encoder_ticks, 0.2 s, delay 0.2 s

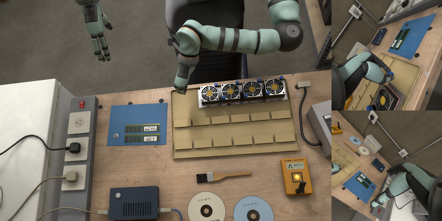R joints 121 86 -70 114 -118 108 -158, 446 -235 1245, 0 0 -100, 100 0 0, 81, tips 13 -10 103, 18 89 104, 3 90 105. L joints 77 24 -60 107 76 -112 105, 461 -67 964, 1 0 -100, -94 34 -1, 2, tips 13 -29 104, 13 -49 105, 5 -37 55. Torso joints 238. Camera 932 75 1900, -38 -20 -90, -3 98 -20
3422,3027,1250,3343,701,3276,250,81,13,-10,103,18,89,104,3,90,105,2928,2318,1365,3270,2916,775,3240,2,13,-29,104,13,-49,105,5,-37,55,238

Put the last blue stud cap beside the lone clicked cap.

3421,3029,1250,3343,701,3276,249,81,13,-10,103,18,89,104,3,90,105,2877,2414,1403,3293,2901,841,3134,0,14,-35,102,14,-43,104,5,-37,54,237
